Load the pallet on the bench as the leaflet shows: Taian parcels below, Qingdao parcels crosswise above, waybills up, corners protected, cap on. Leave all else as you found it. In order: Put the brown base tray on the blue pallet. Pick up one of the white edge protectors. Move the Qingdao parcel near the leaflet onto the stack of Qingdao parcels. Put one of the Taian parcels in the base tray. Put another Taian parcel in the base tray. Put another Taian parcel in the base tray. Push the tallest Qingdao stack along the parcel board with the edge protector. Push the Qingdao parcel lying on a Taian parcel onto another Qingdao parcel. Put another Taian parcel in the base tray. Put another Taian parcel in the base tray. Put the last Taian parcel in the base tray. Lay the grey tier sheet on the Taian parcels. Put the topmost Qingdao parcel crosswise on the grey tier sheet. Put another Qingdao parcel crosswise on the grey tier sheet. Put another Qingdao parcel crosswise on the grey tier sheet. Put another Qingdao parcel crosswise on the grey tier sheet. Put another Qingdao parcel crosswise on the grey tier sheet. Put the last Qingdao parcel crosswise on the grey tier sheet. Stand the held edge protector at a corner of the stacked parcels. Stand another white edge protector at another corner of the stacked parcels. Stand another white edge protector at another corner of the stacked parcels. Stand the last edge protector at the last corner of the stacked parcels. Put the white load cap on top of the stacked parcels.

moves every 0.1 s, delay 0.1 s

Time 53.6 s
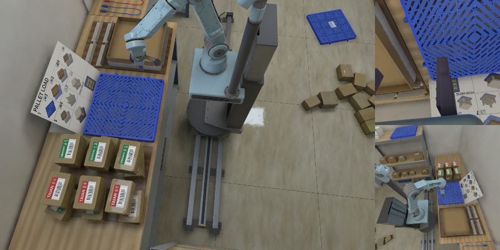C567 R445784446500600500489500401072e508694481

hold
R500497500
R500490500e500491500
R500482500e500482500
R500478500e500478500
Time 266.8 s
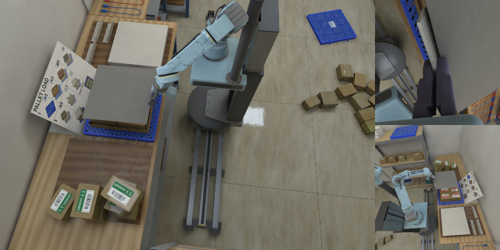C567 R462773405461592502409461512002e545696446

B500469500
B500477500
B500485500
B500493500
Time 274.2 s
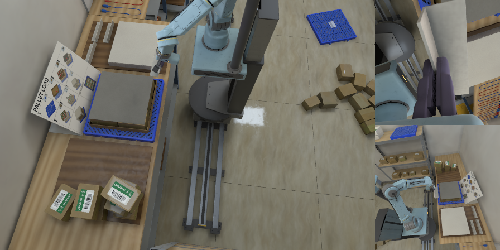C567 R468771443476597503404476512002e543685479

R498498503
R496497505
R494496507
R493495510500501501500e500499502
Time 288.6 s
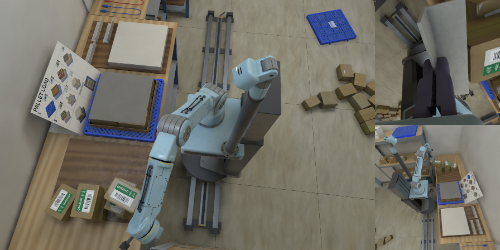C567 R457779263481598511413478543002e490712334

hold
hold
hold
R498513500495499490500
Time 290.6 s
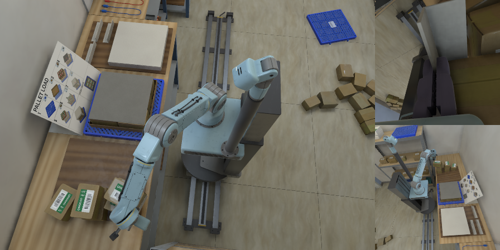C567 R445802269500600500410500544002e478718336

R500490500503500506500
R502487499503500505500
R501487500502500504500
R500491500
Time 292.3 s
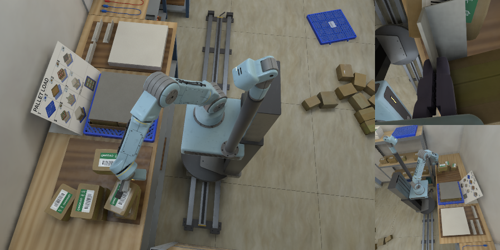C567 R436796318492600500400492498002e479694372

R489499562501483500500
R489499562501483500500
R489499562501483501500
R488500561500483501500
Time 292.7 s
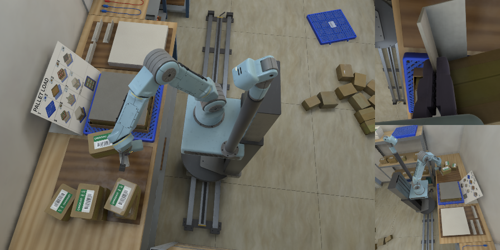C567 R432796345492600498404492472002e480689390

R488500563500483500500
R489499563501483500500
R489499562501483501500e503500541
R488499562500483501500e502502542
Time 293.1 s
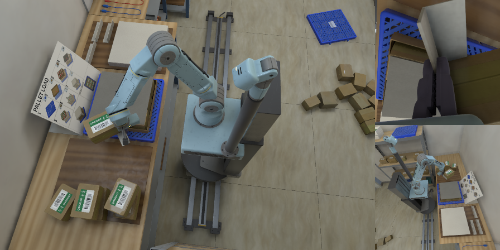C567 R427796369493600496414492450002e480688403

R488500563500483500500
R489500561501483500500
R489499561501483501500
R489499562500483501500
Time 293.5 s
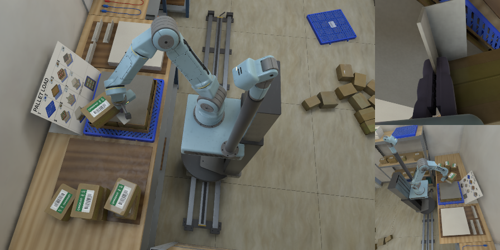C567 R422796396495600494430492430002e481689420

R489499563500483501500
R489500561500483500500e502514541
R489500561500483500500
R488500562500483501500
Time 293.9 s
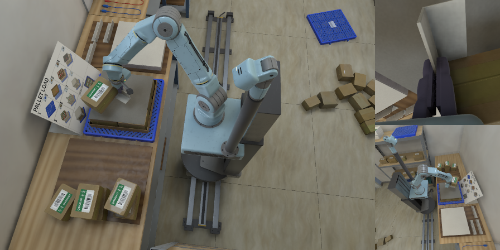C567 R417796423497600492450492414002e482694437

R488500562500483501500
R489501562500483501500
R490504560500483501500
R492513545500487501500
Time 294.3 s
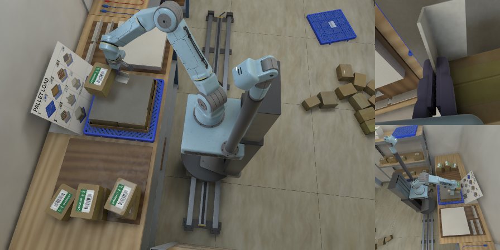C567 R412796455499600491478491403002e482705456

R495520527500492500500e494522521
R497514512
R499504503500499501500
R500499499
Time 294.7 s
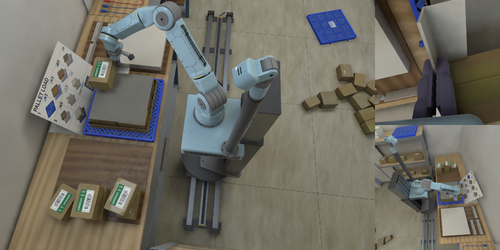C567 R410802465500600491488491401002e480711461

hold
hold
hold
R499505498507500500500
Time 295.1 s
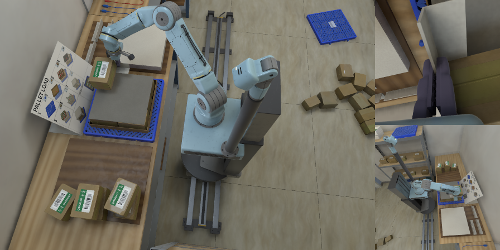C567 R410802465499600491488491401002e480711461

R499509496514500499500
R498506493517500498500
R499502494518500498500
R499498495517500498500
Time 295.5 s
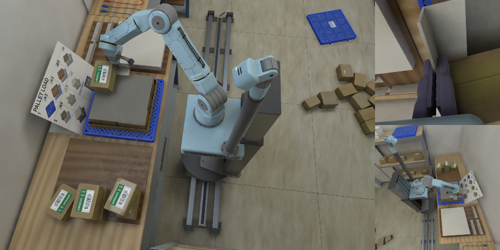C567 R409805464501600509488509401002e476708454

R500497497516500498500
R501498508511500499500
R502501518506500500500
R503506523503500500500
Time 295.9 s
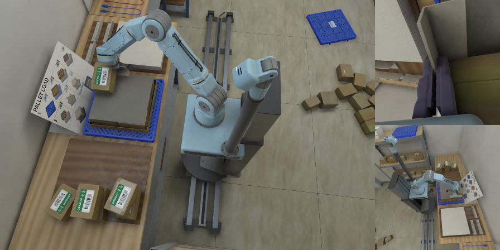C567 R409805464504595530489531405002e471705443

R503510521
R503509520501500500500
R502505520
R501501512
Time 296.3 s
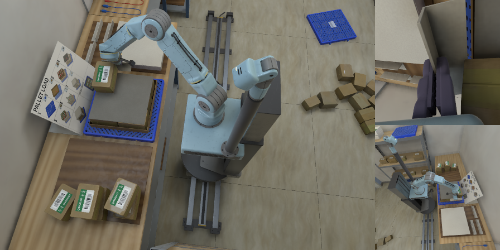C567 R411808473504594533489533406002e470707446

R501501505498500500500
R500500500489500501500e510506521
R499499498480500502500
R498498493480500503500
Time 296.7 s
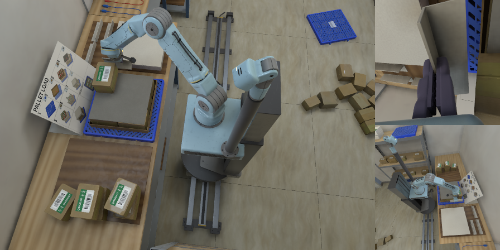C567 R411808476504596527489527404002e472709451

R497499487486500502500
R497499488492500501500
hold
R500500499498500500500
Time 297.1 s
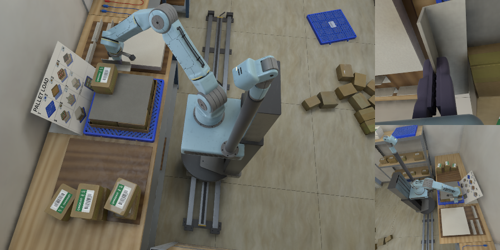C567 R410808472501600505488505401002e477712459

hold
hold
R500486503
R501469507
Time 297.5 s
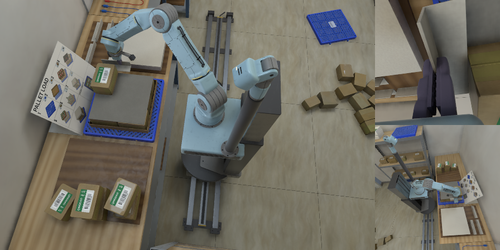C567 R410807472501600504488504401002e477711459

R501451505
R500443498500501500500
R500456476499506502500
R501475453498512503500e511478476
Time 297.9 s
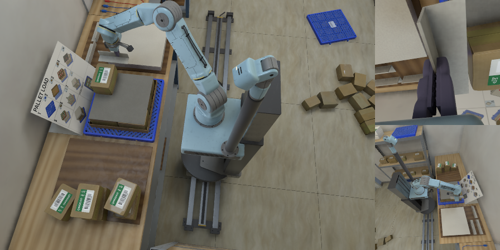C567 R410786472500600504486504401002e483702452

R501490439498516504500e508480474
R501497435497518504500
R501500433497519505500
R501501434497519505500
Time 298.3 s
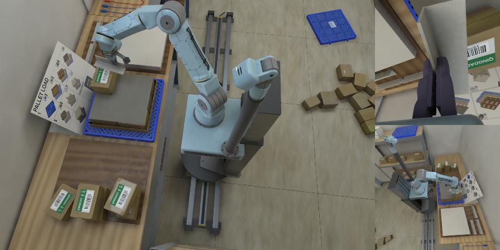C567 R410782450495600501465500406002e486695443

R501500433497518505500
R501500434496518505500
R501500433496519505500e499491470
R501500435497519504500e498493470
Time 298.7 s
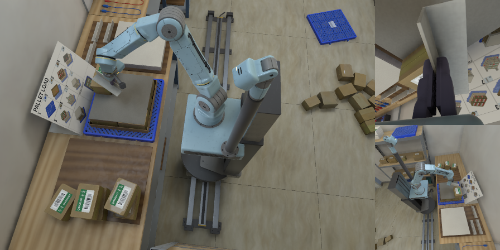C567 R411783420488599499441492420002e486689428

R501499434497518504500e497494466
R501499433497518505500e497496465
R501499434497519505500
R501500436497519505500
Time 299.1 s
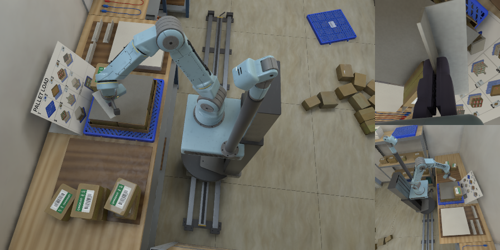C567 R412782391481598500422485439002e485686414

R501500434497519505500
R501500435497518505500
R501500435497518505500
R501499434496519505500
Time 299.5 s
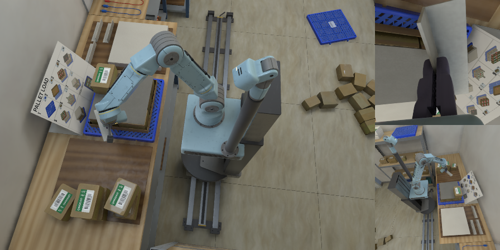C567 R412782363474597502410477464002e483687397

R501499435497518505500e492511462
R501500435497518505500e491514460
R501500435497518505500e493516457
R502499433497519505500
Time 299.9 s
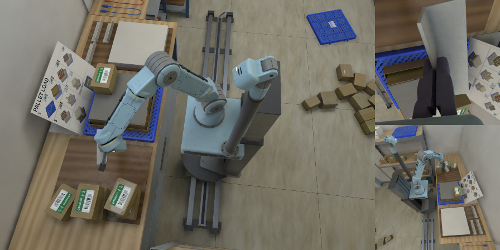C567 R412782335468595506405469492002e479692379

R502500434497519505500
R502501437497518505500
R502507440497516505500
R501516449497514504500
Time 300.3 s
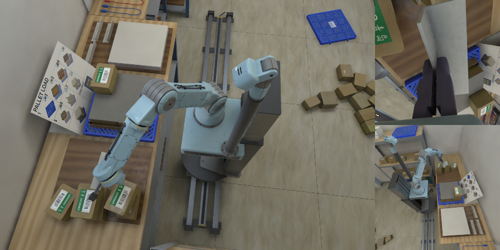C567 R413782306464593512409462520002e478702358

R500528470498508503500
R500535490e491518487
R500523501500500500500e492508497
R499508502
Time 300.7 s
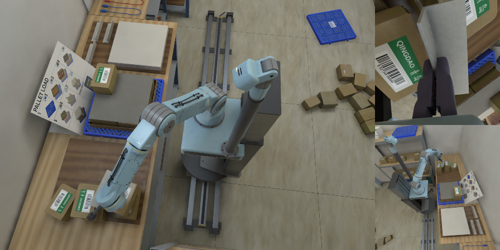C567 R414793291462591515415459533002e476713345

hold
hold
R500507501
R500514500
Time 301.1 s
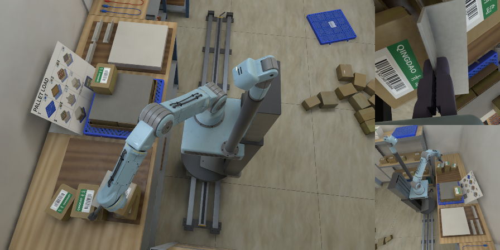C567 R414795292462591515415459533002e475713345

R500518500
R502516499
R509509496500495500500
R517503492500491500500
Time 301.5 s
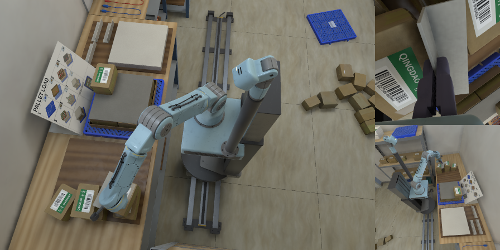C567 R414802292462591515415459533002e474716343

R522500490500489500500
R522500489501489500500
R520500490501489499500
R519500491500490499500
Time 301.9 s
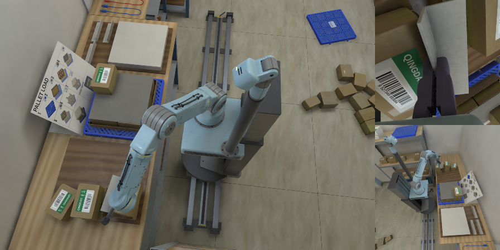C567 R422803288460591510411459519002e477713342

R513500494500494500500
R506498497500498500500
R504487497
R509477494499500498500
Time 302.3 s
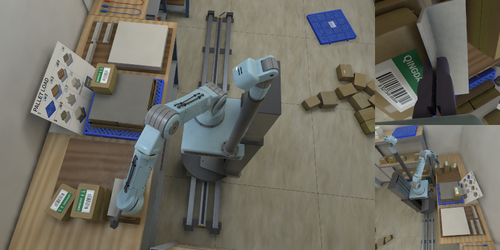C567 R428802285460591506409459510002e480711342

R528484484499500495500
R545498475499500492500e509501492
R554505470500500491500e510506487
R554505471499500491500e511506485
